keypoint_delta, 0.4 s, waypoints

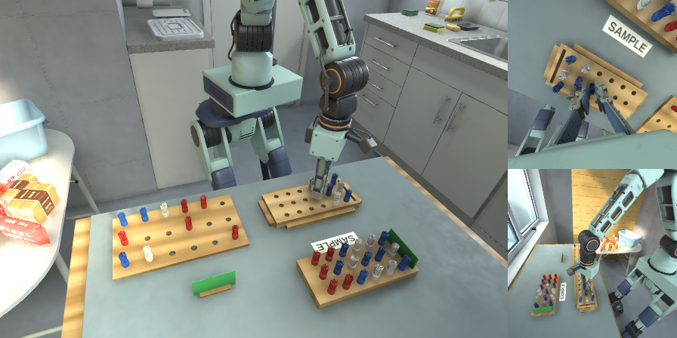R 176 500 553, 0 100 0, -44 0 -90, 13. Base. Camera 563, 2 63 78, 100 -4 0

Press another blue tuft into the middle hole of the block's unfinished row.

R500502500508500515493500484 B500500500
